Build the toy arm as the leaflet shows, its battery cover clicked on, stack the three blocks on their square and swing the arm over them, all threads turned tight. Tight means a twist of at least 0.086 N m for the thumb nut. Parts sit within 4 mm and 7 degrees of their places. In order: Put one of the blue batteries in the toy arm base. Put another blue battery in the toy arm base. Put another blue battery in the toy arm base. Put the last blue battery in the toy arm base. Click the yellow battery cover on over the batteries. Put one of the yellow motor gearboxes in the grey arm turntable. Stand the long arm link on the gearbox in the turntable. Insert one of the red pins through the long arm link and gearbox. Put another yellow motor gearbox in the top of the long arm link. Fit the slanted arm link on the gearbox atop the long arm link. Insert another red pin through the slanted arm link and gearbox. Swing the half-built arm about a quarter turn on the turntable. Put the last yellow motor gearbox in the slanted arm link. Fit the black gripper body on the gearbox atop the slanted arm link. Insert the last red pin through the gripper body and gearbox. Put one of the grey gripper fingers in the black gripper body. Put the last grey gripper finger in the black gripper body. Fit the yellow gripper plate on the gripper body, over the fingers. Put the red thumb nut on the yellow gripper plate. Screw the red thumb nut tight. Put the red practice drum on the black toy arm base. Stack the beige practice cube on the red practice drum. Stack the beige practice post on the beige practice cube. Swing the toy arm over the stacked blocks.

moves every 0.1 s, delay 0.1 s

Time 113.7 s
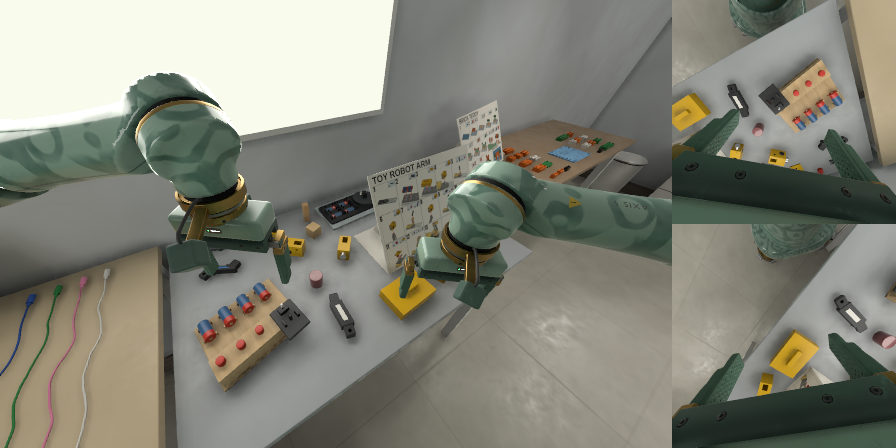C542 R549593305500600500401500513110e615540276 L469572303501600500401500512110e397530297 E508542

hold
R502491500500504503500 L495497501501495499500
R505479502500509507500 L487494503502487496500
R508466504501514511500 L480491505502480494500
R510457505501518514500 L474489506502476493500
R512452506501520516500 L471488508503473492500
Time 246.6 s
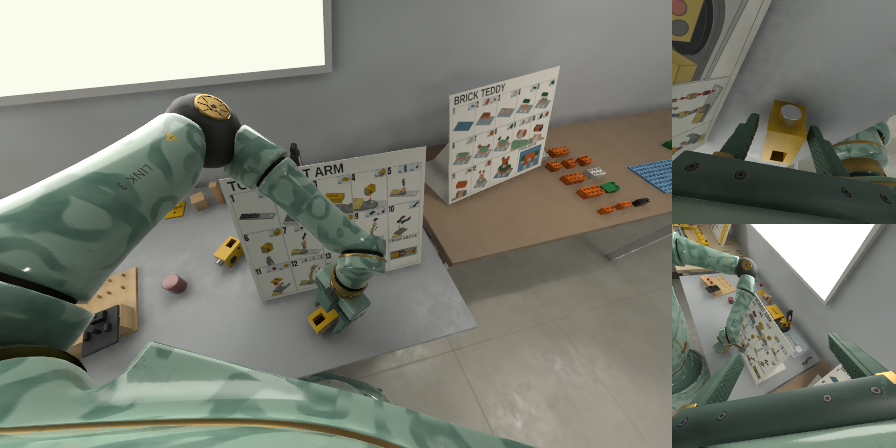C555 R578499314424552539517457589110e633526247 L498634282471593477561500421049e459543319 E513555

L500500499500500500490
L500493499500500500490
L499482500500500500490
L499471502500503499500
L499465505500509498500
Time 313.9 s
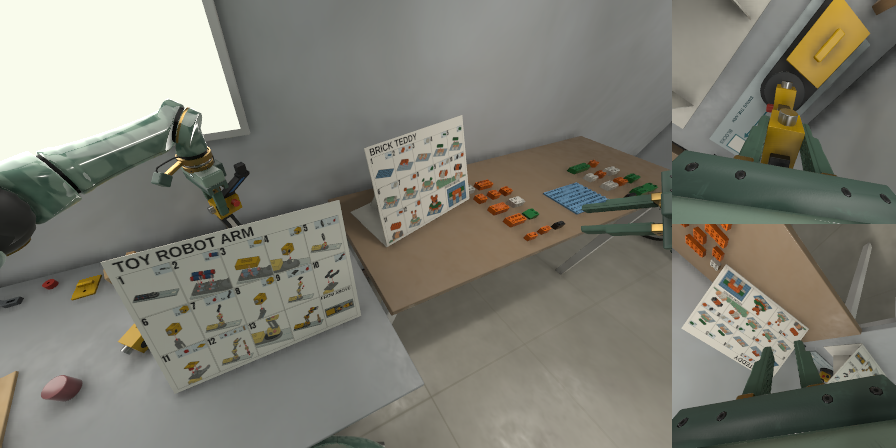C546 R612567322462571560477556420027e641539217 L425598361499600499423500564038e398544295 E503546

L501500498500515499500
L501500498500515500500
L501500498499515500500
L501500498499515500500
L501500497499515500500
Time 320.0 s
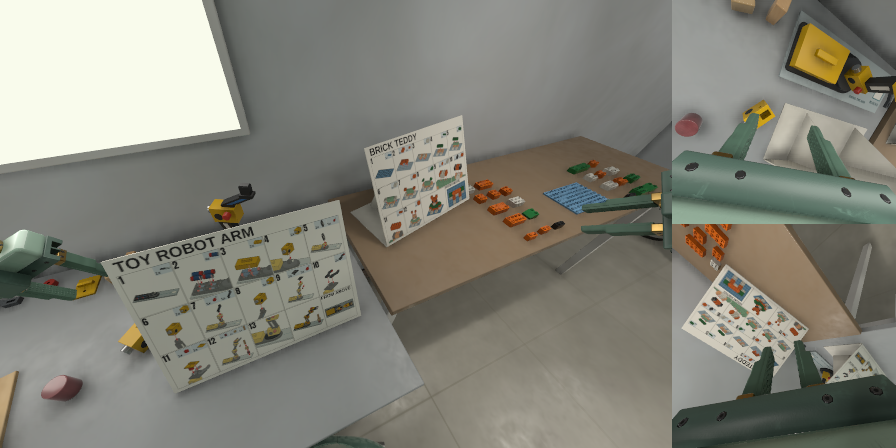C546 R612567322462571560477556420027e641539217 L384597304523594525583468545064e365531220 E503546

L485524476494526510500
L485524476495526510500
L488521479495525511500
L491519482495525511500e499502503
L497519484495522509500
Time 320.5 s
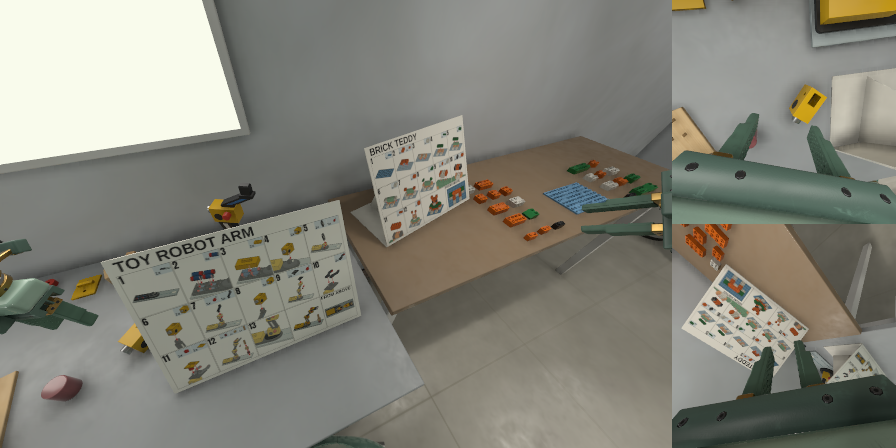C546 R612567322462571560477556420027e641539217 L376610291510599506599490500064e365529221 E503546

L505518488496517507500
L520514495498509504500
L532508503
L532504506500500500500
L524502505
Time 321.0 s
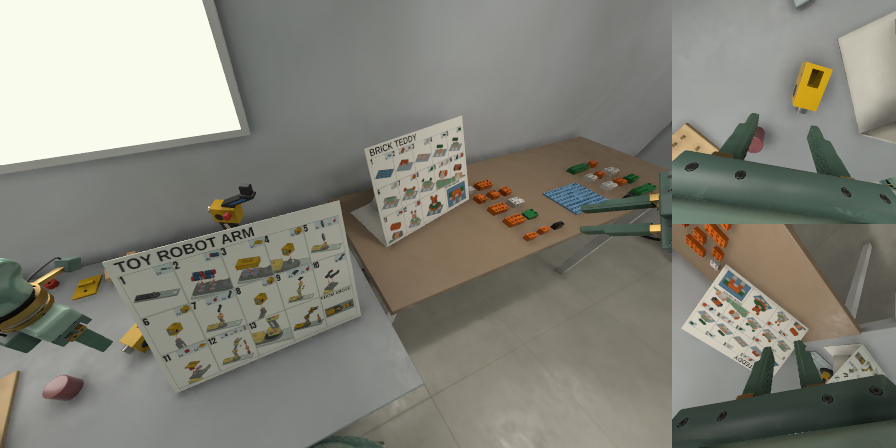C546 R612568322462571560477556420027e641539217 L383619287500600499597500475064e364532226 E503546

L513500503
hold
hold
hold
hold
L501511503500501500500
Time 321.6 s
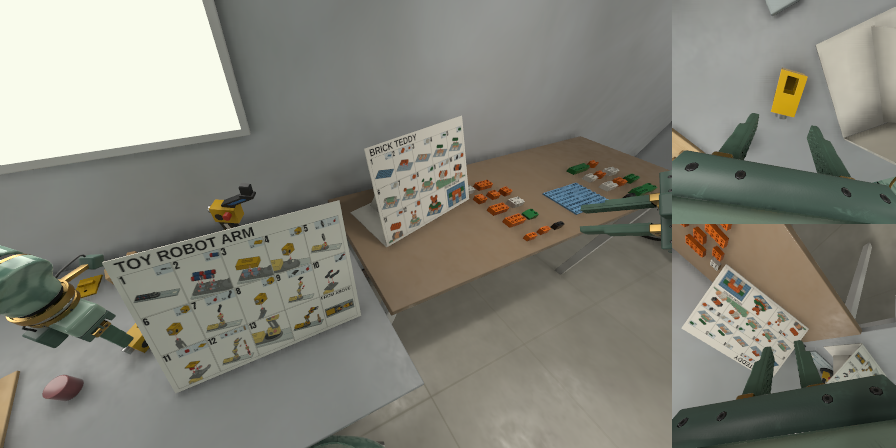C546 R612568322462571560477556420027e641539217 L389620289500600499597500475064e364534229 E503546

L502521507501502500500
L502526509501502500500
L501526509501502500500
L501521506501502500500
L501517503
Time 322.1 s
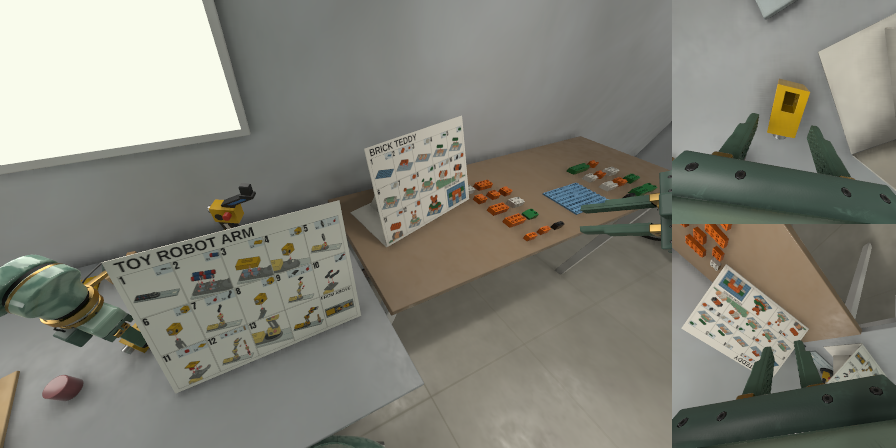C546 R612568322462571560477556420027e641539217 L390631292500600500596500472064e364539236 E503546

L501515501
L500514500
hold
L500502500
hold
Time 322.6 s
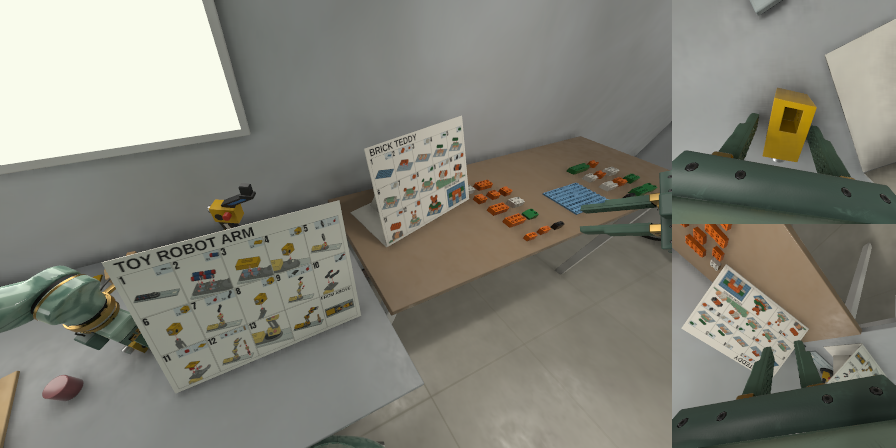C546 R612568322462571560477556420027e641539217 L390638293500600500596500471064e365543239 E503546

hold
L500499499500500500460
L500499499500500500460
L500499500500500500460
L500500500500500500463
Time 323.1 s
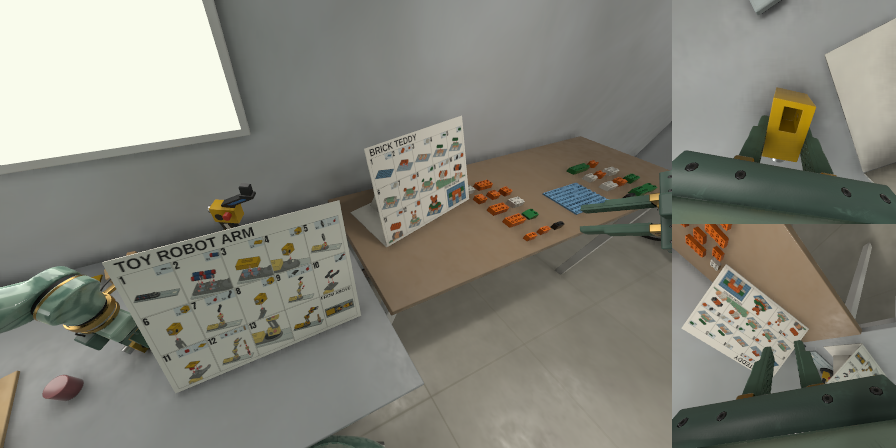C546 R612568322462571560477556420027e641539217 L390638293500600500596500471037e365543239 E503546

L500498500
L498489499
L493480498
L480483495
L468488493
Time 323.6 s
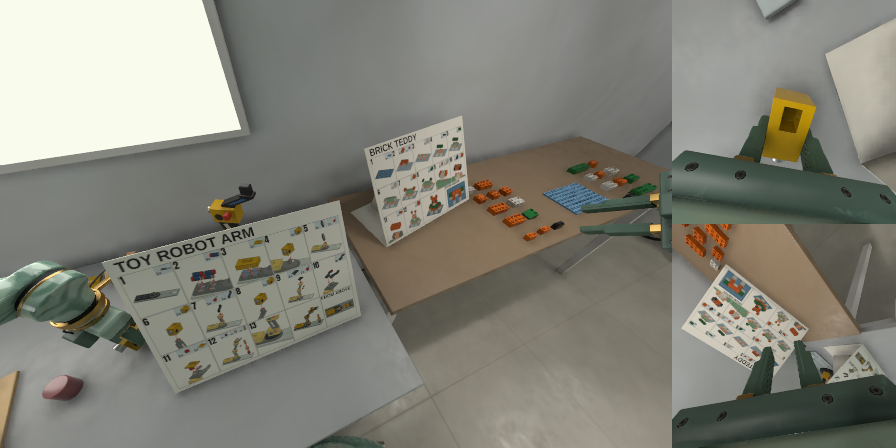C546 R612568322462571560477556420027e641539217 L388633293500600501596500471037e364540237 E503546

L466486496502499498500
L472479503504497496500
L491468514507495492500e501492484
L510460524510494489500e501496485
L519457528511493488500
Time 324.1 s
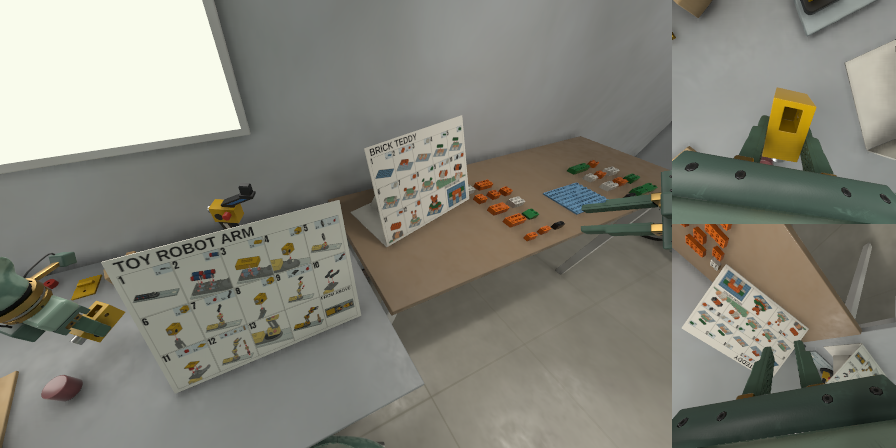C546 R612567321462571560477556420027e641538217 L376620295509599509597494476037e364533227 E503546

L522456529511493488500
L522457529511493488500
L522456529511493488500
L521456529511494488500
L521457529510494489500
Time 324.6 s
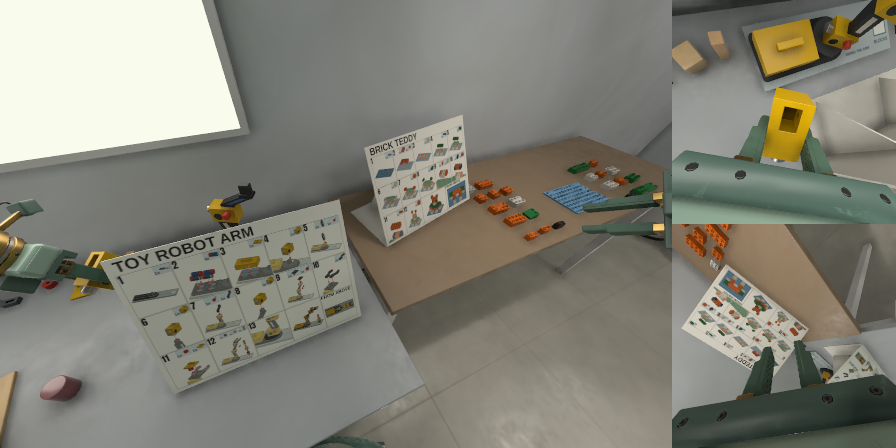C546 R612567321462571560477556420027e641539217 L388596311527591531596476486037e365531223 E503546

L522456530511493488500
L522457529511493488500
L524460528511494489500
L527464528511497491500
L525475522507507502500
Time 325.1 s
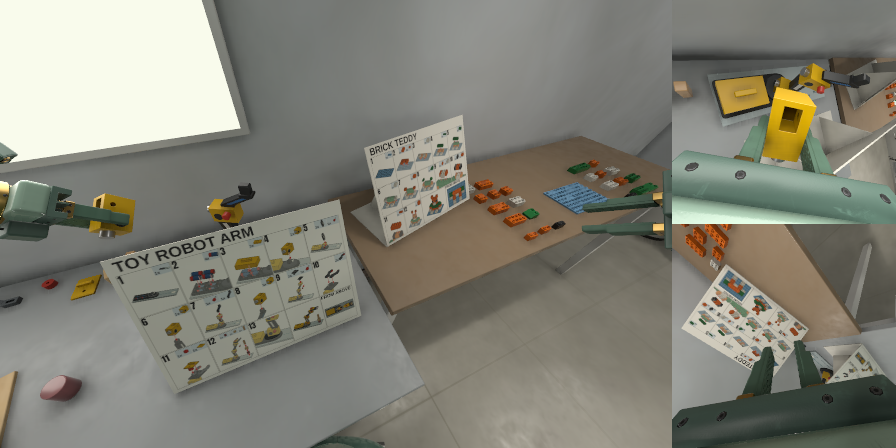C546 R612567321462571560477556420027e641539217 L401573327540575552591459490037e364533227 E503546

L521486515502517513500
L519493512500521518500
L520496511500521519500
L521498510500521519500e508504541
L521499510500522519500
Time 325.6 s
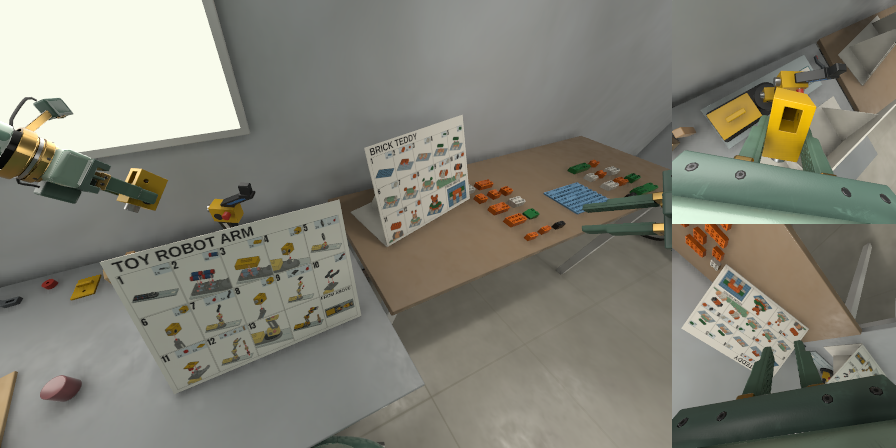C546 R612567321462571560477556420027e641539217 L412567335537582543590480462037e366538245 E503546

L521499511500522519500
L521500510499521518500
L522499510498523516500
L522499509496524513500
L522499509494525512500
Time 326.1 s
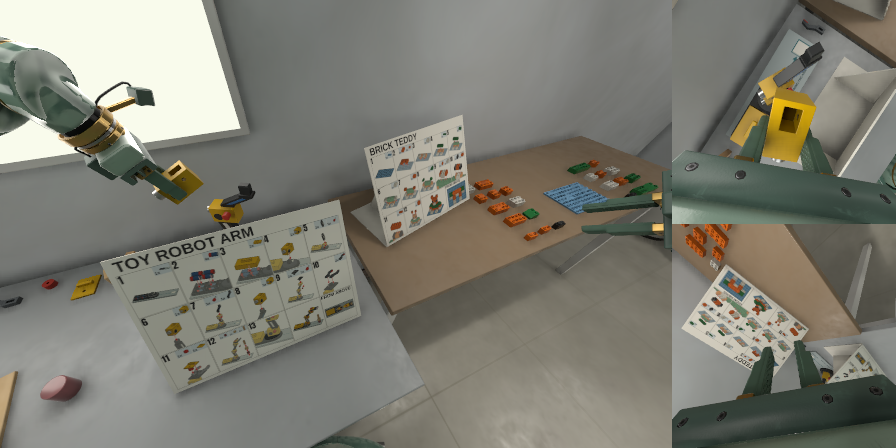C546 R612567321462571560477556420027e641539217 L425567341521594527564508424037e373537267 E503546

L522498509494525512500
L522498510494525511500
L521498510494525511500
L520499509494525511500
L518498509494523510500
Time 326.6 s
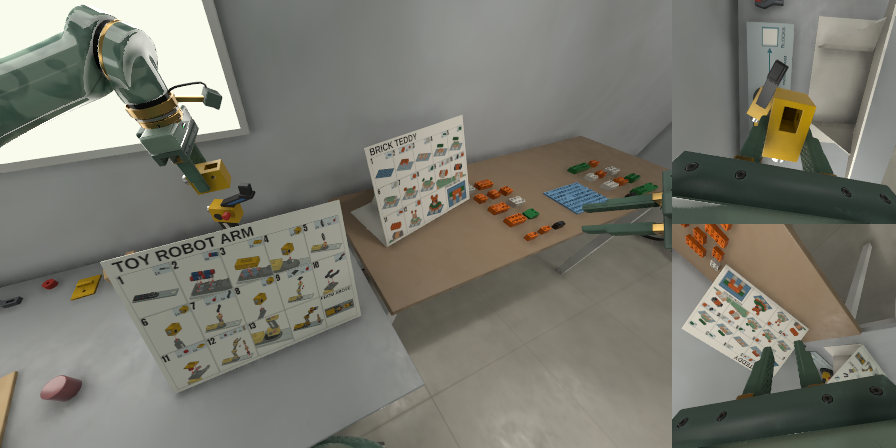C546 R612567321462571560477556420027e641539217 L437566347507599508520506402037e388530286 E503546

L515498507495518508500
L510498505497512506500
L505499502499507503500
hold
hold
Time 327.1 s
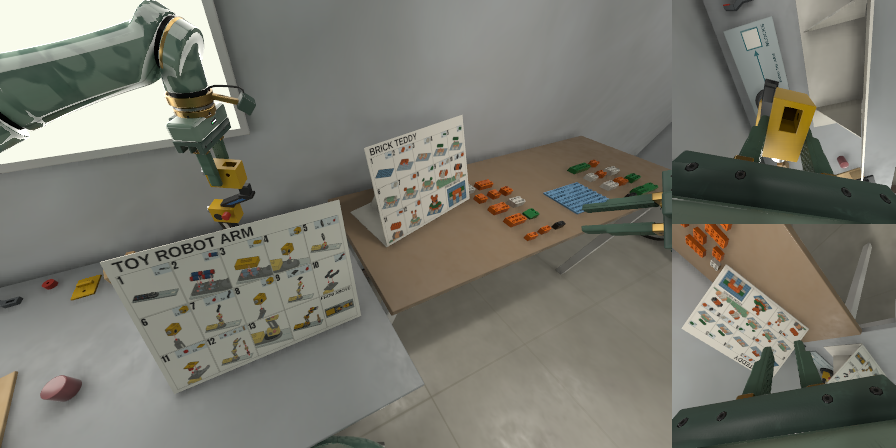C546 R612567321462571560477556420027e641539217 L443566350497600500494500400037e400523294 E503546

hold
L509502508
L518505516
L519509516
L514510512
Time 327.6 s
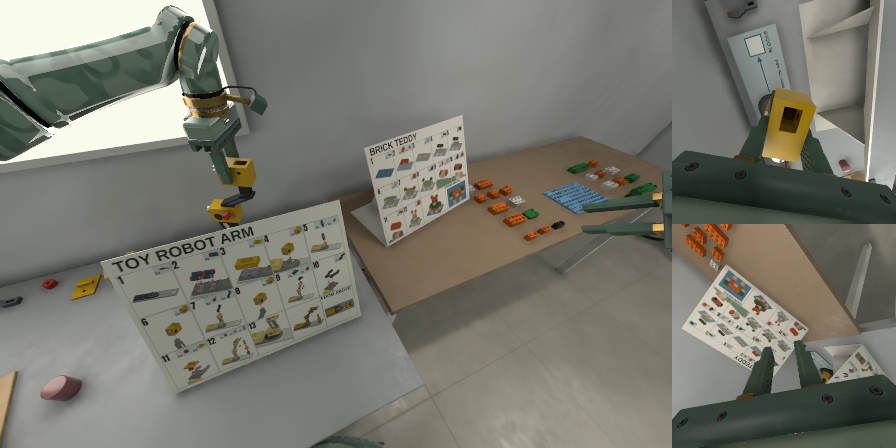C546 R612567321462571560477556420027e641539217 L447568354497600500494500400037e404524297 E503546

L506510505
L501510501
L499510500
L500509499
L500505499
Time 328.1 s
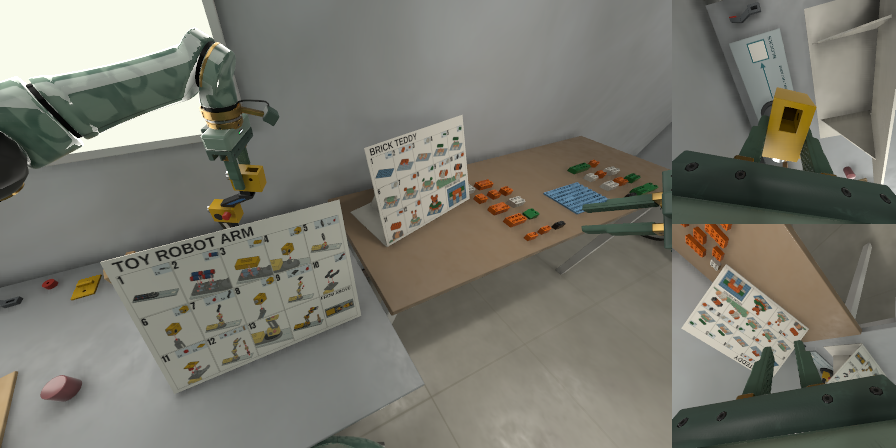C546 R612567321462571560477556420027e641539217 L450574357497600500494500400037e408527299 E503546

hold
hold
L500503499
L499507500
L499509500
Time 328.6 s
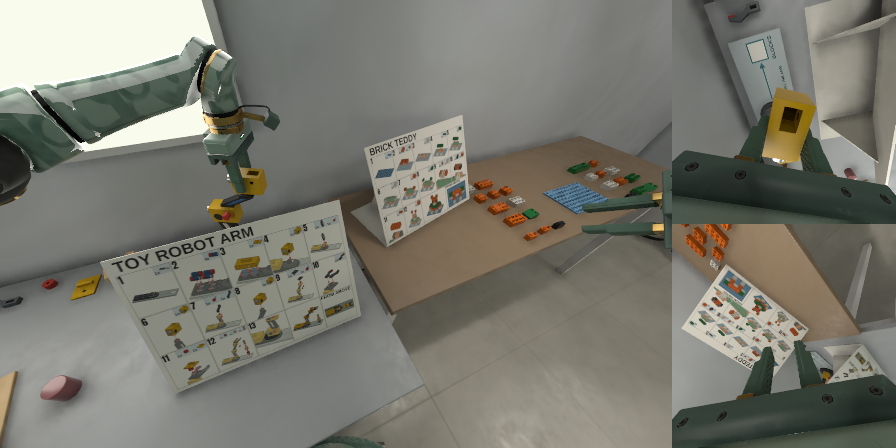C546 R612567321462571560477556420027e641539217 L450576357497600500494500400037e407528299 E503546

L500508499
L500504499
hold
hold
L499501500500500500516
hold
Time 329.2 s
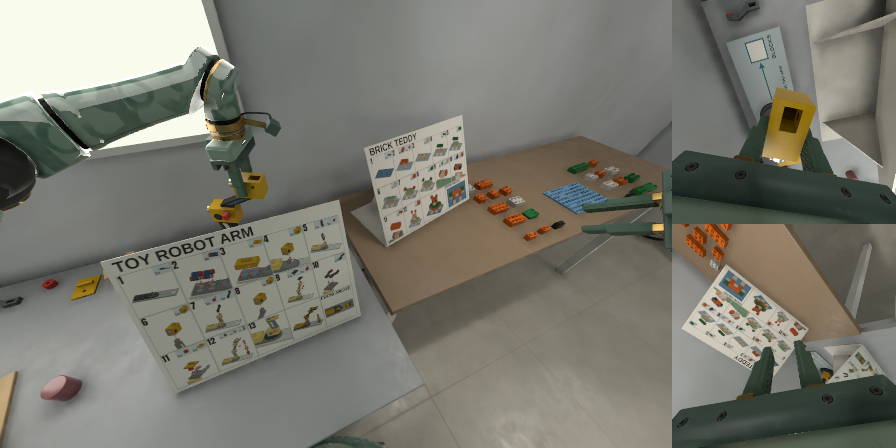C546 R612567321462571560477556420027e641539217 L450578357497600501494501400037e407530300 E503546

hold
L500500499
hold
hold
hold
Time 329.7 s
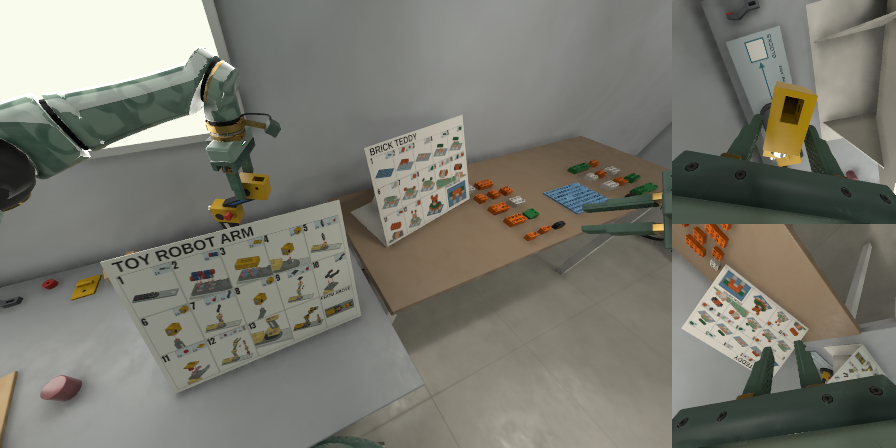C546 R612567321462571560477556420027e641539217 L450579357497600501494501400053e407530299 E503546

E508499
E530497
E562494
E595491
E620489
E633488
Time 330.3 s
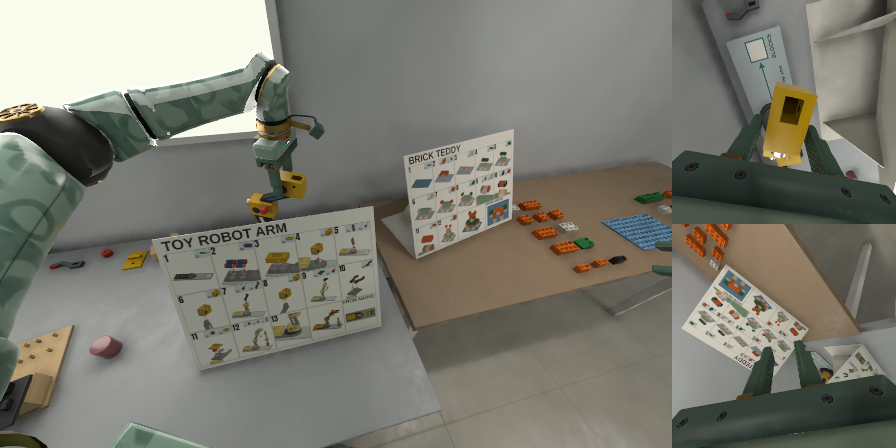C545 R629567295476571567460556427027e635539187 L478579365497600501473500404053e424530318 E515545

E632488
E616489
E587491
E551495
hold
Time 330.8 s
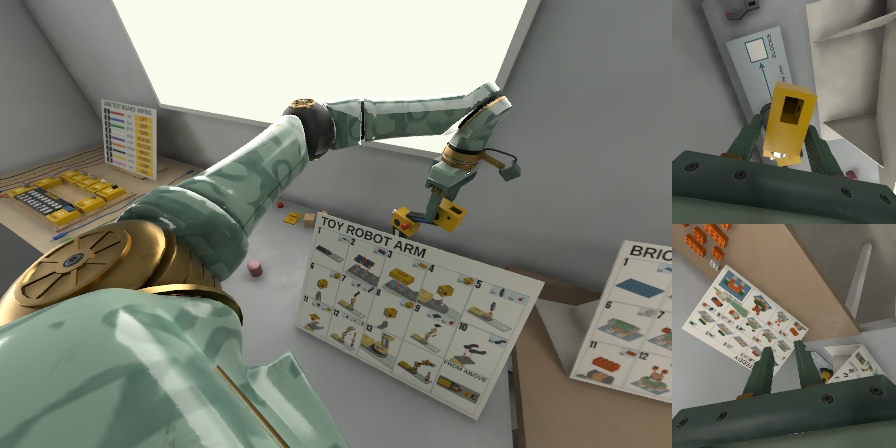C541 R644568209519571568425556464027e586540118 L561580353498600503422500438053e490532347 E551541

hold
hold
hold
hold
hold
L500486499
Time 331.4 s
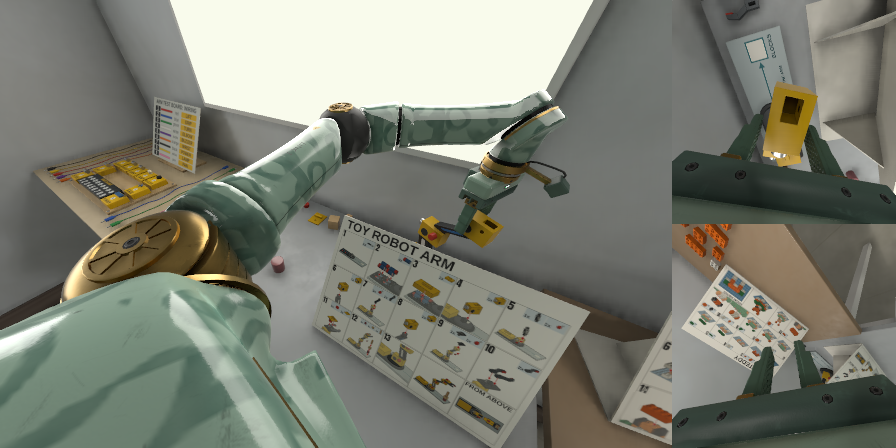C541 R640569191528571565421556474027e571540108 L576581345499600503415500448053e505532347 E558541

L500472499
L497466500500500499500
L491470504499499496500
L478483511498498490500
L464496518496496483500
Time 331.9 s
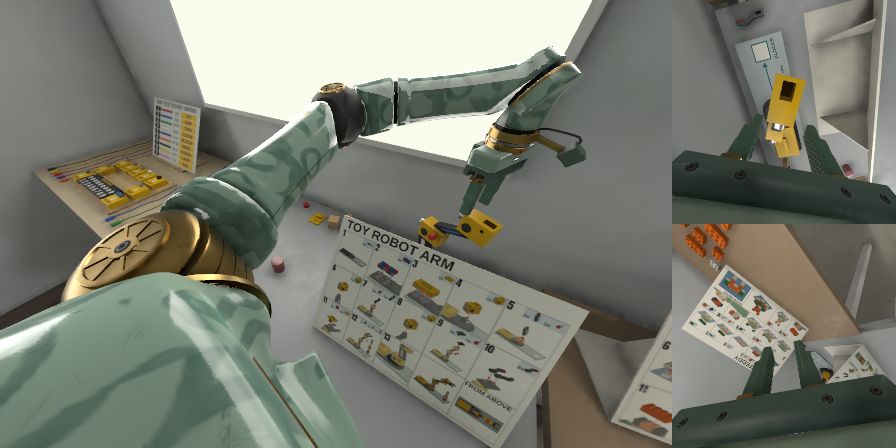C541 R640569192528570565421556474027e571541108 L574567346504600502415504447053e502525348 E558541

L457502522495494480500
L455503523495494479500
L456503522496495479500
L455503522496494479500
L455503521495494480500
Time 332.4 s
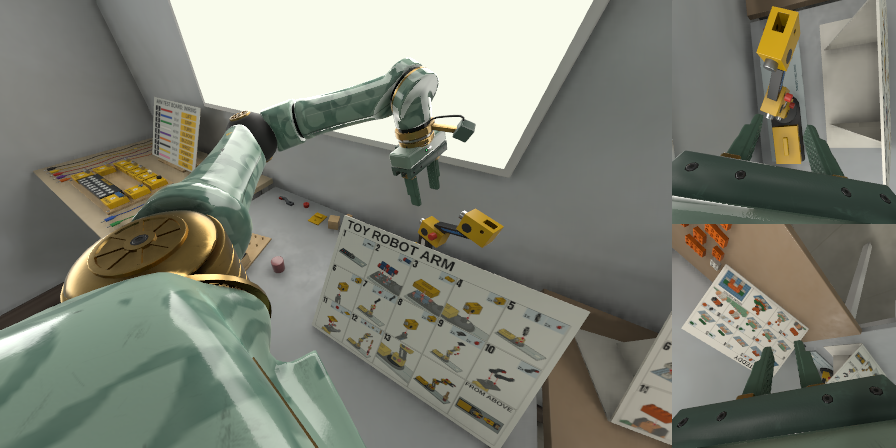C541 R640569191528570565421556474027e571540108 L550568358541591497428531438053e463537357 E558541

L455502520495495480500
L454503518495494481500
L453506514494491485500
L451511511490485495500
L450515507487479505500
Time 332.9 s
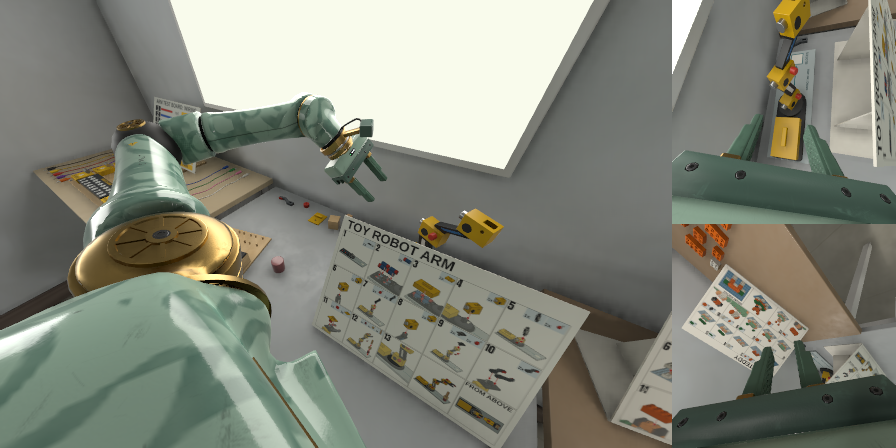C541 R640569191528570565421556474027e571540108 L525571367569573498451544425053e423537343 E558541

L450518502485477510500
L450519499485477511500
L450520497485477511500e481491477
L449520497485477512500e482491477
L449520497484477512500e486488479
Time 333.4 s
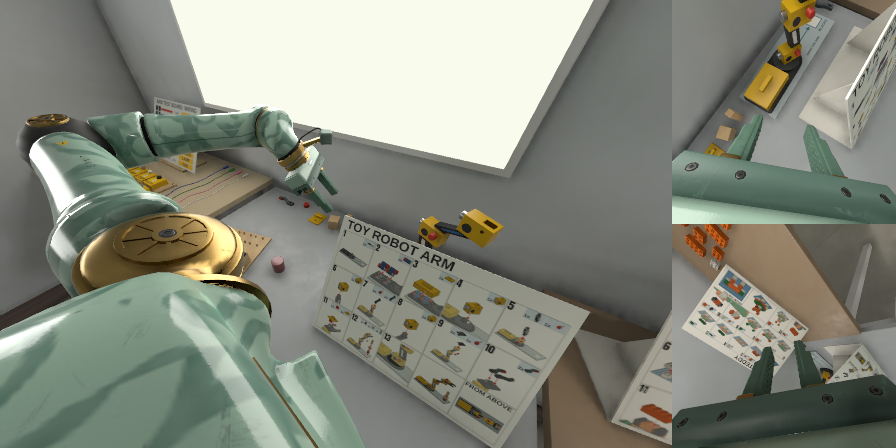C541 R640569191528570565421556474027e571541108 L500580368556582503481517403053e408531328 E558541

L450520496485478511500e488488480
L449519496487477511500e490488480
L449518497489476511500e491488480
L449519497491474511500e492488480
L449519497494473511500e493488480
